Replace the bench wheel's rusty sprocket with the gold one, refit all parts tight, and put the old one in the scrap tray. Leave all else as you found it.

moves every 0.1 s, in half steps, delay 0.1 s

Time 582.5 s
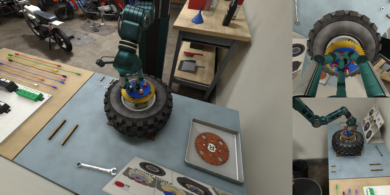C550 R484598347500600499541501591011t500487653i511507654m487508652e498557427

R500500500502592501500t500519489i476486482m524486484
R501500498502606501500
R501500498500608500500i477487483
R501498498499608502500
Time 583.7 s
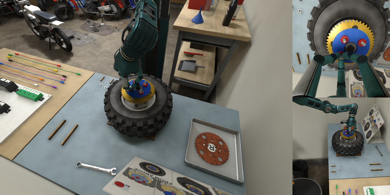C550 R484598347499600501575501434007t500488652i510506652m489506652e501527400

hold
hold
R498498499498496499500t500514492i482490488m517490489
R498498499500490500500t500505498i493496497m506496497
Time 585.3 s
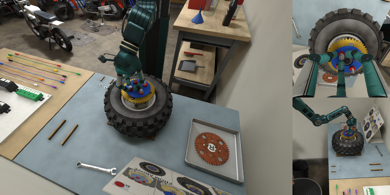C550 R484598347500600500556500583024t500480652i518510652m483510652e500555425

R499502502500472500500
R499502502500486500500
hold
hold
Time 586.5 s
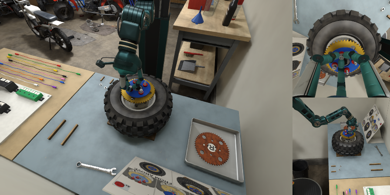C550 R484598347500600500537500593012t500486652i513507653m487507653e498556427

R502500501500558500500t500507496i490494494m512493494
R502500501502592501500t500514492i482490487m521488487
R501500498502606501500t500519490i477487484m524486483
R501498498500608500500i479488485m523487484
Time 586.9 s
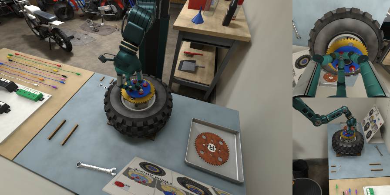C550 R484598347501600500573499569008t500487652i510506651m489506652e501554424

R501498498500610500500
R500498497502610501500t500517490m522487485
R500498497502610501500
R500498497500604500500
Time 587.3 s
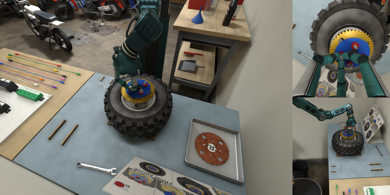C550 R484598347501600500600499492007t500488651i510506651m490506651e503544412

R498496499500580500500
R500496500500550500500
R498496499501528498500
R498496499501514498500
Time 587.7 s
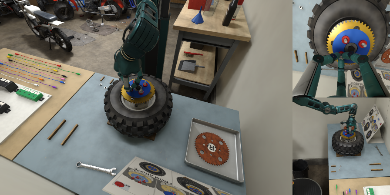C550 R484598347499600500578500437007t500488651i510506651m490506652e501530402

R500498500498506499500t500515492i481489488m519488487
R500498500498502499500t500517490i479488486m521487485
Rm521487485
Rt500512494i485491491m515490491
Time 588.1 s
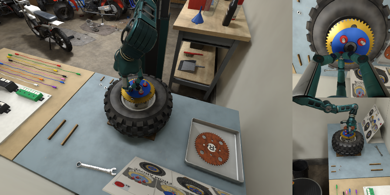C550 R484598347500600500573500432007t500488651i510506651m490506652e500527400

Ri486491491m515490491
Rm515490491
R498496499m515490490
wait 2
R498498499500496500500t500510495i488492493m512492493
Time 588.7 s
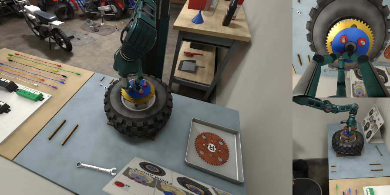C550 R484598347500600500573500432008t500488652i511506652m490506652e500527400

R498498499500490500500t500503498i496497498m504497498
R501498498500480500500t500499500i501500500m499500500
R501498498500464500500t500499500m499501500
R500500500500434500500t500499500i501501500m498501500
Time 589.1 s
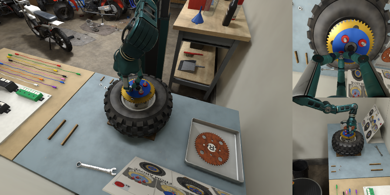C550 R484598347500600500581500441011t500486652i512507652m489506652e501529401

R500502500500408500500t500498500i501501499m497501500
R502502501500396500500t500496500i503502499m495503500
R500500503500392500500t500495500i504502499
R497500503500392500500t500497500i504502500
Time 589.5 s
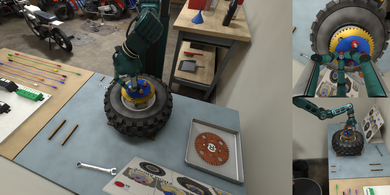C550 R484598347500600500600499507018t500482652i515509652m485508652e503544412

R499502502498394499500i502501500m498501500
R499502502498394499500i500500501
R499500502499398502500
R500500500499422502500
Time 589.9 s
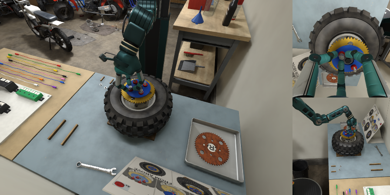C550 R484598347500600501564499577023t500480652i518510652m483510652e501554423

R500500500498450499500
R499500502498474499500
R499500502500488500500
R500502500501494498500
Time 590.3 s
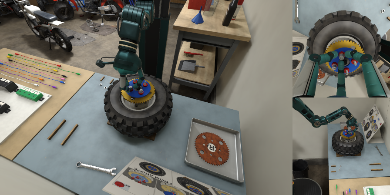C550 R484598347500600500534501594023t500480652i517510653m483510652e498557427

R500500500
hold
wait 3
R502502501
hold
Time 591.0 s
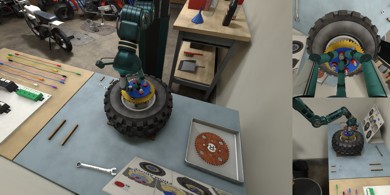C550 R484598347500600500533500595023t500480652i517510653m483510652e498556427

hold
hold
R500500500500502500500t500505500i495497500m504498500
R500500500500504500500
R500500500500504500500t500505500
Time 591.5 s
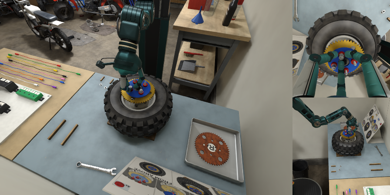C550 R484598347500600500533500594021t500482652i516509653m483510652e498557427

R500500500500504500500t500505500i495497499m504498500
R500500500500504500500t500504500i495497499m504498500
R500500500500506500500t500499500i499500500m504498500
R500500500500514500500t500504498i494496497m505497497
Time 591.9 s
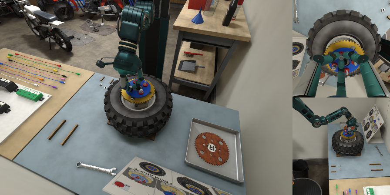C550 R484598347500600500536500593011t500487653i512507653m487507653e498557427

R500500500502526501500t500512493i485491490m514492491
R500502500502558501500t500519490i477487484m521488485
R500500500500592500500t500519489i477486483m522487484
R500498500500606500500m521488485
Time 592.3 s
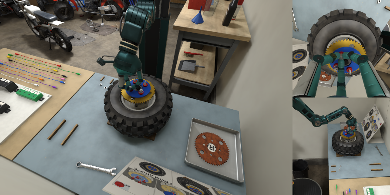C550 R484598347500600501558499581008t500488652i510506652m489506651e500555425

R501498498499608502500i478487484
R501498498500610503500
R501498498500610500500
R500498497500608500500
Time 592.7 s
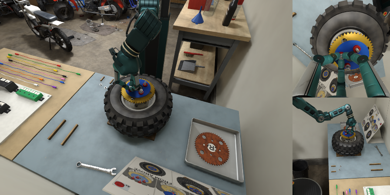C550 R484598347500600500599500513007t500488652i510506652m489506651e503547415

R500498497500604500500
R500498497500580500500
R498496499501550498500
R498496499501528498500
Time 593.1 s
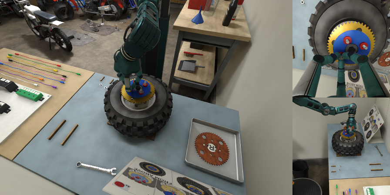C550 R484598347499600500582500443007t500488652i510506652m490506651e501532403

R498498499500516500500
hold
hold
R498498499500496497500t500514493i483489489m516491490
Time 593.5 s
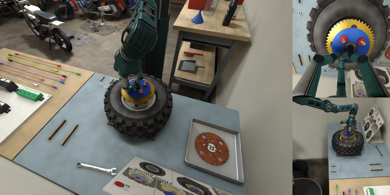C550 R484598347499600500573501432007t500488652i510506652m489506651e500526399

R498498499500490497500t500505498i494496497m506497497
R500498497498478499500t500499500i501500500m499500500
R501500498499464502500t500499500m499501500
R500500500500434500500t500499499i501500499m498501500
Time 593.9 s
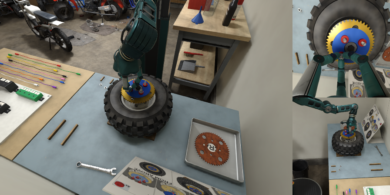C550 R484598347500600500579500438010t500487652i512507653m489506651e501529401

R500502500500406500500t500498499i501501499m498501500
R502502501500396500500t500496499i504502499m496503500
R500500503500394500500t500495500i504502499
R499500502500394500500t500496501i503502500m497502501
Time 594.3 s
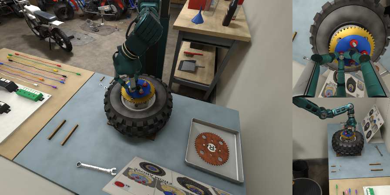C550 R484598347501600500600500496016t500484651i514508652m487508651e503544412

R499502502500394500500m498501501
R500502503498394499500
R499500502498398499500i500500501
R500500500497422500500
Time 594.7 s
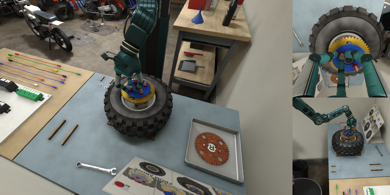C550 R484598347500600501571499570023t500480652i517510652m484509652e501554423

R500500500499450502500
R499500502500472500500
R499500502501486498500
hold
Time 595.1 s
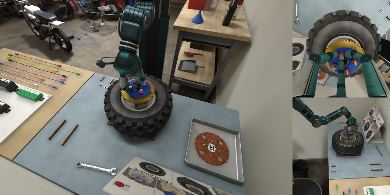C550 R484598347499600500535500594023t500480652i517510653m483510652e498557427

hold
R500500500t500503500i497498500m502499500
R500500500500504500500t500505500i495497500m504498500
Rt500505500
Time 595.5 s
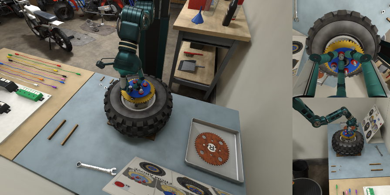C550 R484598347500600500533500594020t500481653i516509653m484509652e498557427

R500500500500504500500t500505500i495497500m504498500
R500500500500506500500t500505500i495497500m504498500
R500500500500506500500t500505500i495497500m501500500
R500500500500512500500t500504498i494496496m506497497
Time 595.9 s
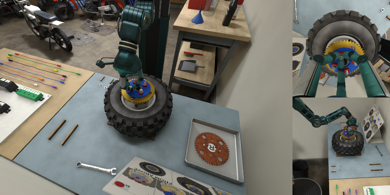C550 R484598347500600500537500593011t500487653i512507654m487507653e498556427

R500502500500526500500t500511493i485491489m515491490
R503502500500560500500t500517489i477487483m523487484
R501500498500592500500t500515491i480489486m520488487
R501498498500606500500t500516491i479488486m520488487
